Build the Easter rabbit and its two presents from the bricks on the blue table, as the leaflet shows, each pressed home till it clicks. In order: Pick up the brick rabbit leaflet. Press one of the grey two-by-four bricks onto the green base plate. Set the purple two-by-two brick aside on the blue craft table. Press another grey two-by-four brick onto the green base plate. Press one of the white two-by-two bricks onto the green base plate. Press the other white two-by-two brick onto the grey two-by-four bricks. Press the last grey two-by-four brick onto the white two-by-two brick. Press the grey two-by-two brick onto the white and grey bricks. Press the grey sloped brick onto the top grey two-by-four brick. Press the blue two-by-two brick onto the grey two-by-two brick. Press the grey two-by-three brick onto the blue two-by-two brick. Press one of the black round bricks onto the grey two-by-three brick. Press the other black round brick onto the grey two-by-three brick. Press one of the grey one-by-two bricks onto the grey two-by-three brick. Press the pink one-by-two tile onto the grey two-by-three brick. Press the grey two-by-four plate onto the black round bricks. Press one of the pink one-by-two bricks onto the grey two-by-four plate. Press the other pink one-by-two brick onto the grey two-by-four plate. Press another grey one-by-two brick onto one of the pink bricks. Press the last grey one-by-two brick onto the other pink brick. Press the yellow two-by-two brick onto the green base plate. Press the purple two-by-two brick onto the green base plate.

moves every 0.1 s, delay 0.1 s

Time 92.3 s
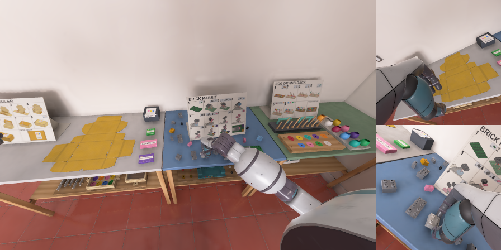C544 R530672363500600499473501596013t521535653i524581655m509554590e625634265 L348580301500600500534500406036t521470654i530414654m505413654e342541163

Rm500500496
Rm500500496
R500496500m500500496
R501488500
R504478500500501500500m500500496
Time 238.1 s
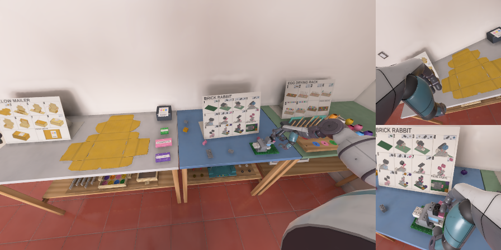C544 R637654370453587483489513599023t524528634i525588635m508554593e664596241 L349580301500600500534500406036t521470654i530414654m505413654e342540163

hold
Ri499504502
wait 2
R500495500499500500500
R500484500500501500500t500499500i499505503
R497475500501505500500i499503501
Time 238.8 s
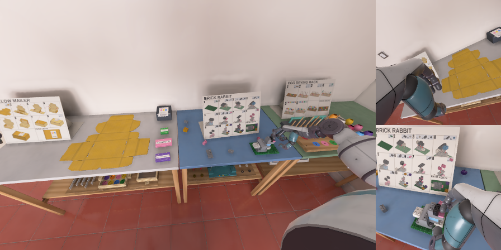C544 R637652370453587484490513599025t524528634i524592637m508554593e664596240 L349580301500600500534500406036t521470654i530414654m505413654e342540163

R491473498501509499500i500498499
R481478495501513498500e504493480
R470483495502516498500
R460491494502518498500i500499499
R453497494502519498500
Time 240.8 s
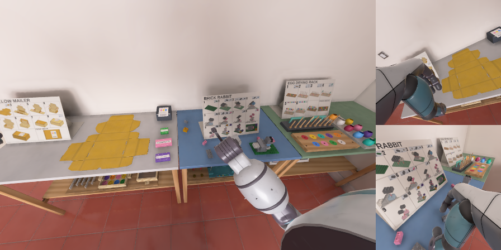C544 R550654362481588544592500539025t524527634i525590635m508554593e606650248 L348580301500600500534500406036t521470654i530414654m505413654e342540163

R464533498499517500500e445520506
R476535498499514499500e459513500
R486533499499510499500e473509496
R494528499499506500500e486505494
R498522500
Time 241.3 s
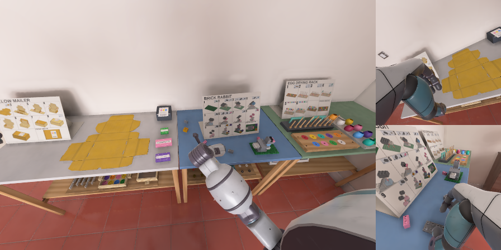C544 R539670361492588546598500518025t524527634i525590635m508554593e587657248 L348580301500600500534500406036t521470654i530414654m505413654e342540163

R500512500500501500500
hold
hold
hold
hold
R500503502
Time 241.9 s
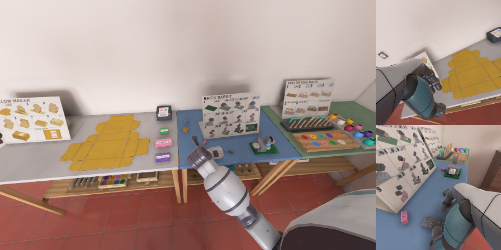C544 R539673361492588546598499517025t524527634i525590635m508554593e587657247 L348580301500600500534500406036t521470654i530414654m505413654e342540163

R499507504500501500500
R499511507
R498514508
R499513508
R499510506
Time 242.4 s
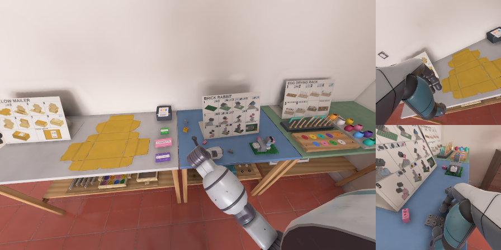C544 R538679364493588546599499516025t524527634i525590635m508554593e585657248 L348580301500600500534500406036t521470654i530414654m505413654e342540163

R499505503
hold
hold
Rt499501500i500499501
R500503500t499505500i500495501
Rt499508500i501492501
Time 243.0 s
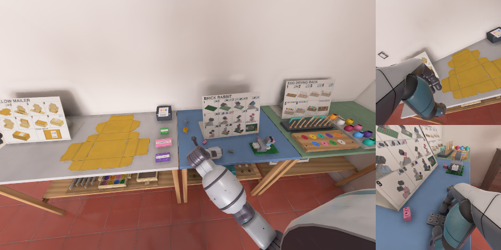C544 R538679365493588547599500517023t525528633i525588635m508554593e584657248 L348580301500600500534500406036t521470654i530414654m505413654e342541163

Rt499511500i501490500
Ri501494500
Rt499502500i500499500
Rt500500498i501494497m500500499
Rt500506496i502488495m500500496
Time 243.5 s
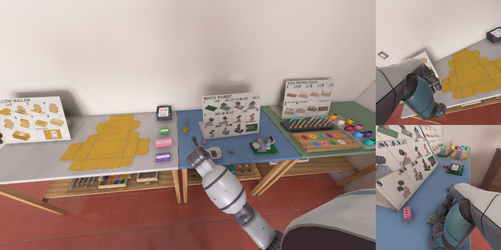C544 R538679365492588547599500516013t525534633i526581635m508554592e584658248 L348580301500600500534500406036t521470654i530414654m505413654e342541163

Rt501512495i503484493
Rm500500496
Rt500516494i503482492m500500496
Rm500500496
Rm500500496
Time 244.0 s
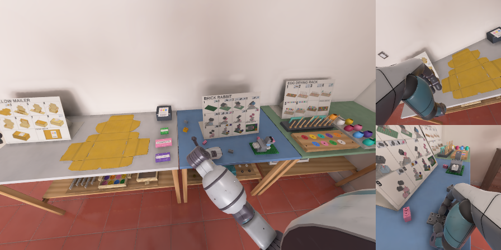C544 R538679365492588547599500517013t525534633i526580635m509554586e584657248 L348580301500600500534500406036t521470654i530414654m505413654e342541163

hold
Rm500500496
hold
hold
R500494500m500501498e502499504
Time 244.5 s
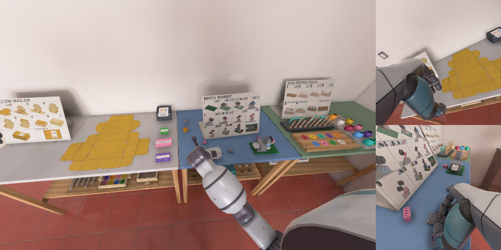C544 R538679365492588547599500517013t525534633i526580635m509554581e584657248 L348580301500600500534500406036t521470654i530414654m505413654e342541163

R501484500500500500500e503498506
R503473501t501514494i503484493m500502498e502498509
R505467501t501510495i502488495m500501498e491501503
R511462501500501500500t501506497i502491497e475506494
R518459502t501508496i502490496e473506493
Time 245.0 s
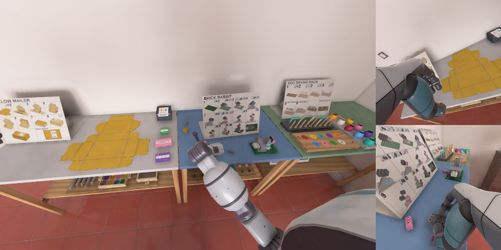C544 R540666365492588547599500517014t525534634i526580636m509556578e581658249 L348580301500600500534500406036t521470654i530414654m505413654e342540163

R530461503500502500500t500510495i502488495m500500501e489502499
R540465505t500512495i502487494e499500502
R548472506500502499500t501511495e504500499
R551479506t500508496i501490495e512498499
R552483506501502499500t500507496i501491496m500500499e522495500
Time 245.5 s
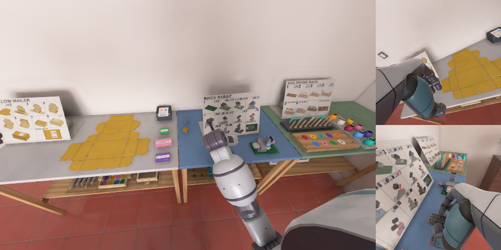C544 R560650368493588546599500514014t525534634i526579636m509556579e580658248 L348580301500600500534500406036t521470654i530414654m505413654e342540163

R553486506t500506497e527494501
R554488507500502500500e528493501
R554489507e527492501
R554489507500502499500m500500501e526491500
R554492506500502499500i501492497e525492498
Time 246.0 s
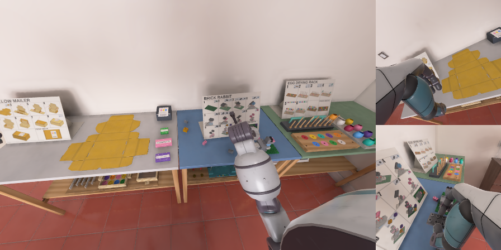C544 R587644371494588547599501512014t525534634i526579636m509556578e593655249 L348580301500600500534500406036t521470654i530414654m505413654e342541163

R554492507t500507496i501491496e524492499
R554493507e524492499
R555494507500502499500t501509496i502489495e523491499
R555496507t501511495i503488494e522491498
R551500506501502499500t501513494i503486493e519492496
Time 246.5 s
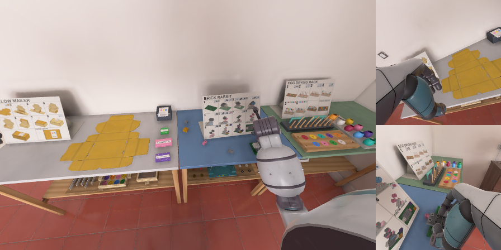C544 R614640375495588547600500509014t525534634i526579636m509556579e605650249 L348580301500600500534500406036t521470654i530414654m505413654e342541163

R545508505t501514493i503484492e516494494
R534513504501502500500t501516493i502483492e509497493
R524518503e504499492
R512521501e499501491
R504519501
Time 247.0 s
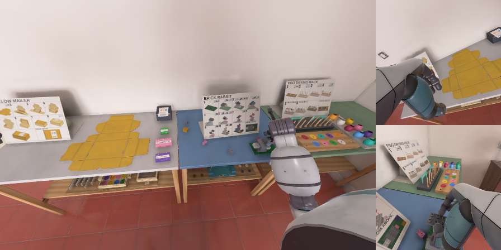C544 R630647377496588547600501507014t525534634i526579636m509556579e610649245 L348580301500600500534500406036t521470654i530414654m505413654e342540163

R500511500
Rt501512494i503487494m500500499
Rt500508496i501491496
Rt500506497i501492497
hold
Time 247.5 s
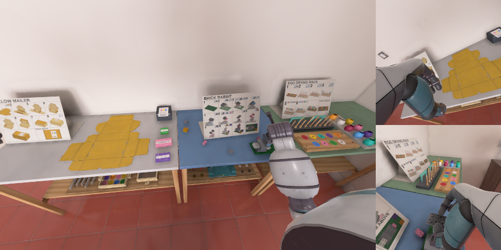C544 R630649377496588548600500507014t525534634i526579636m509556578e609649244 L348580301500600500534500406036t521470654i530414654m505413654e342541163

R500501500
R500504499
R499505499
R499505499
R500503500
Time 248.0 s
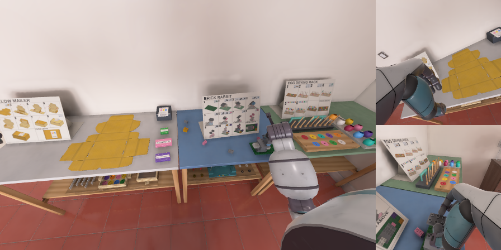C544 R630651377496588548600500507014t525534634i526579636m509556578e608650243 L348580301500600500534500406036t521470654i530414654m505413654e342540163

R500503501
R500502501
R500501499
R501501498
R502501500
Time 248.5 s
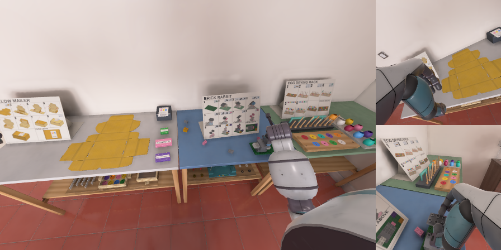C544 R630652377496588548600500507014t525534634i526579636m509556578e608650243 L348580301500600500534500406036t521470654i530414654m505413654e342540163

hold
R499501501
R499502500
R501502499
R502502499t500508496i502491495m500500501
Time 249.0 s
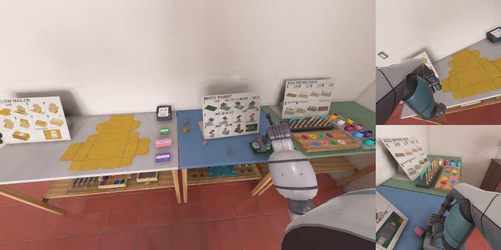C544 R631652377496588548600500507014t525534634i526579636m509556578e608650243 L348580301500600500534500406036t521470654i530414654m505413654e342540163

R501503500t500509496i502489495
R499505501t500511495i502487494
R499507501t500513494i502486493
R499509501t501515493i503484492
R500510500t501516493i503483492
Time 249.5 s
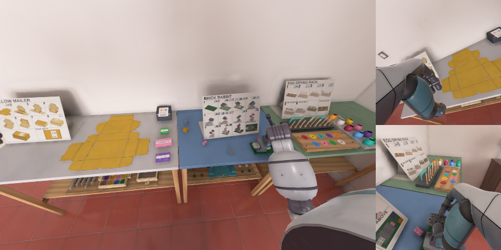C544 R631653377496588548600500507014t526534633i526580636m509556579e608650243 L348580301500600500534500406036t521470654i530414654m505413654e342541164

R500508500
hold
hold
R500504501t500512496i502487494
R500501500t500504498i501495498
R500500500t500499500i500501500
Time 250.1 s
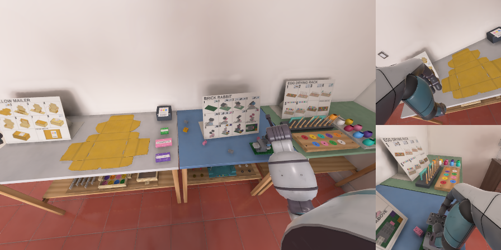C544 R631653377496588548600500507014t526534634i526580636m509556579e608650242 L348580301500600500534500406036t521470654i530414654m505413654e342541163

Re502499499
Rt500498500i500501500
Ri500501500
Rt500496500i499504500
Rt500494501i499508500m500499504
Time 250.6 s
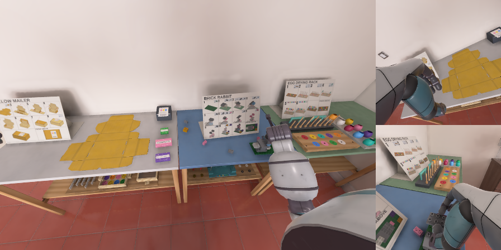C544 R631653377496588548600500507018t526531633i526582636m509556579e608650242 L348580301500600500534500406036t521470654i530414654m505413654e342541163

Rt499495500m500498508
Rt499499500m500498509
Rt499501499m500500509
R500495500t499501500
R500487500t499500500m500501504
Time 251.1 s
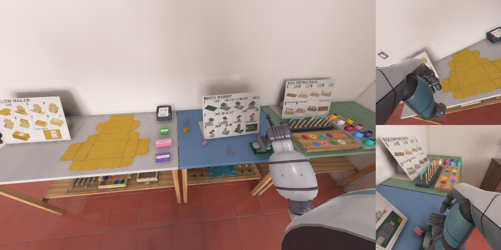C544 R631653377496588548600500507024t525527633i525589636m509554591e608650242 L348580301500600500534500406036t521470654i530414654m505413654e342541163

R501477500m500500502
R501471500e508495512
R500474500e508494511
R500485500e505496506
Re501499502
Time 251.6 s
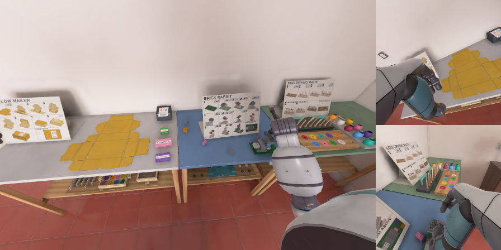C544 R631642377496588548600500507024t524527633i525589636m509554593e610648247 L348580301500600500534500406036t521470654i530414654m505413654e342541163

hold
hold
hold
Rt500497504i499504506
Rt500487515i497517516
Rt502473519i497531517
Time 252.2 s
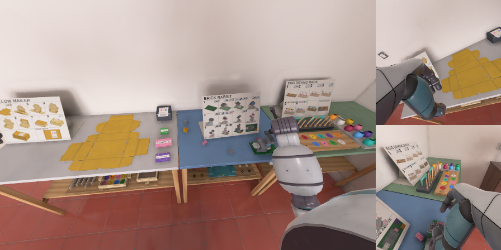C544 R631642377496588548600500507032t524523640i523596644m509554593e611648247 L348580301500600500534500406036t521470654i530414654m505413654e342541163

Rt499467514i498530510
Rt499473504i500521501
Rt496485499
hold
hold
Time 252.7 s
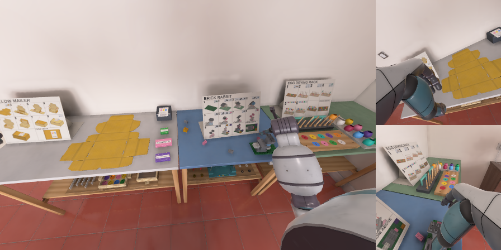C544 R631642377496588548600500507084t522487652i522628653m509554593e611648247 L348580301500600500534500406036t521470654i530414654m505413654e342541163

hold
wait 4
R500498500500498500500t500509502i500496501
R501496500499495500500t500513502i500493501
R501496501499492500500t500515501i500491500
R501497502498489500500t500512500i499493499
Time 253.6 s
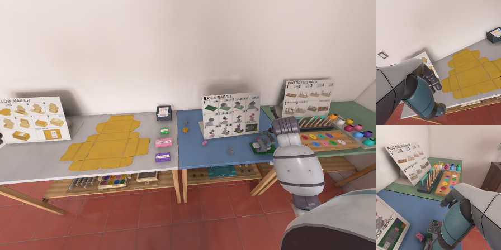C544 R631641377494588547599500511070t521496653i522619656m509554593e613647246 L348580301500600500534500406036t521470654i530414654m505413654e342540163

R501499502498485500500t500510500i500494499
R502499503498483500500t500510500i500494499
R503499503497481499500t500511500i500492500e525486489
R503498504497480499500t500511500i500490500
R503499505498480499500t500510500i500489500
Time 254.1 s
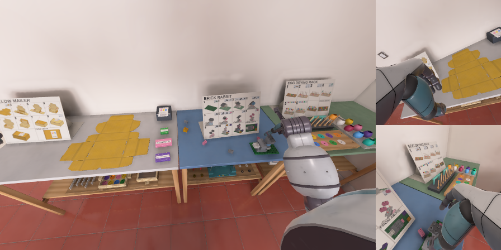C544 R631640378484590540593500538047t521514653i522607655m509554593e623641242 L348580301500600500534500406036t521470654i530414654m505413654e342540163

R503500506498480499500t500509500i500489500
R503499507498480499500t500508500i500489500
R503498507498480499500t500508500i501489500
R502499508498480499500t500509500i501489500
R502499508498480498500t500501499i500496499
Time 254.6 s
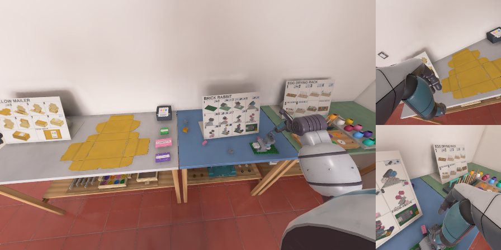C544 R632639381474592528574501567025t521527653i522590655m509554593e634633241 L348580301500600500534500406036t521470654i530414654m505413654e342541163

R502500508498480498500t501510498i501488498m500500497
R502500509499480498500t500501500i500498500m500500501
R502499510499480498500t500502501i500499501m500500501
R502500510499480497500t500502500i500498500m500500501
R502501510499480497500t501513497i502486497m500500497
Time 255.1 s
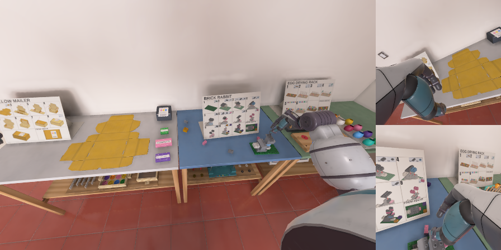C544 R632639385470594515547500588016t522532653i523583655m509554593e644623245 L348580301500600500534500406036t521470654i530414654m505413654e342541163

R501501510499480497500t499500500i500501500m500501500
R501501510499480497500t499496501m500500501
R501501511499480497500
R500502510499480497500
R500501510500481497500
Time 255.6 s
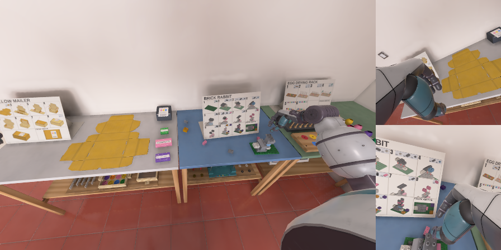C544 R632640390473596503514501599015t521533653i523583655m509554593e652613252 L348580301500600500534500406036t521470654i530414654m505413654e342541163

R499502510500481497500
R499501509500481497500
R499502508500480497500
R498502507501480497500
R498502507501480496500
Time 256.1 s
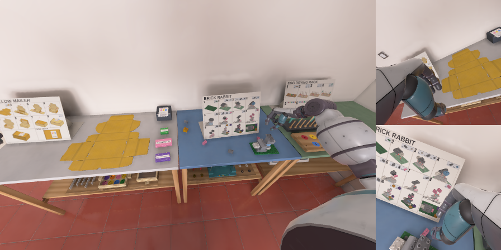C544 R632641394479598495480501598015t521533653i523583655m509554593e654605262 L348580301500600500534500406036t521470654i530414654m505413654e342541163

R497502505501481496500
R497502504502481497500
R497503503502481497500
R497503502502480497500
R497503502502480497500
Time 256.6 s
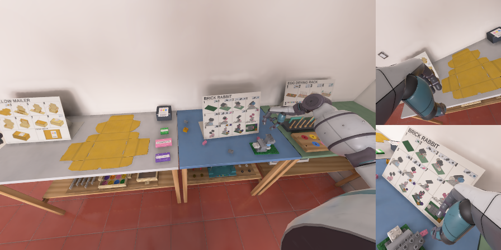C544 R631642396487599492448500585015t521533653i523583655m509554593e654601270 L348580301500600500534500406036t521470654i530414654m505413654e342540163

R496506500502480497500
R496507500502481497500
R496509499502481497500
R496511499503480498500
R497515498503480498500
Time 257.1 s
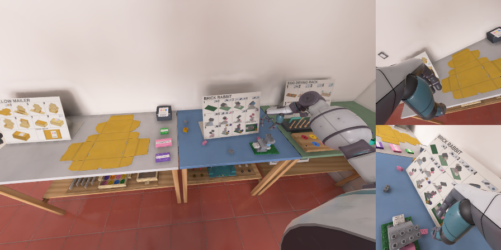C544 R629645396495600493422500563015t521533653i523583655m509554593e652600277 L348580301500600500534500406036t521470654i530414654m505413654e342541163

R496519498503481498500
R497523498503482498500
R497526498503483498500
R498526498502485499500
R499526499502488499500
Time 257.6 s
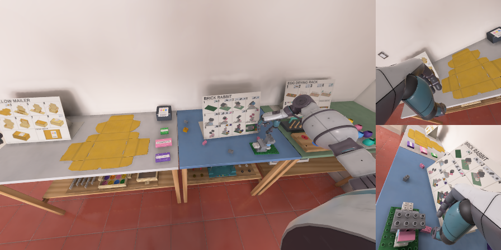C544 R628656395499600498406500535015t521533653i523583655m509554593e647603282 L348580301500600500534500406036t521470654i530414654m505413654e342540163

R500524500501491499500
R500520500
R500511500500498500500
hold
hold
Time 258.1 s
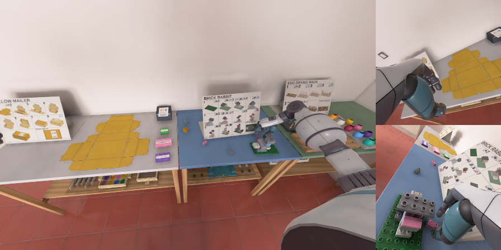C544 R628666395500600499403500524015t521533653i523583655m509554593e644605284 L348580301500600500534500406036t521470654i530414654m505413654e342541163

hold
hold
R500503500500499500500
R499507500500498500500
R499511500
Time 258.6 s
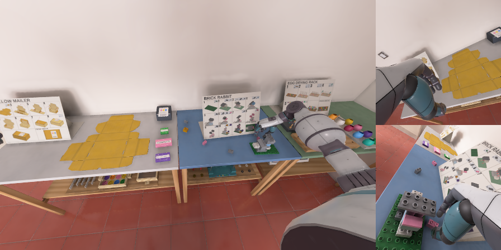C544 R628667395500600500403500523015t521533653i523583655m509554593e644606284 L348580301500600500534500406036t521470654i530414654m505413654e342541163

R499513501t501502500i500499500
R500512500t500506500i500496500
R500510500
R501505500500500499500t500505500i500496500
Rt500504500i500496500
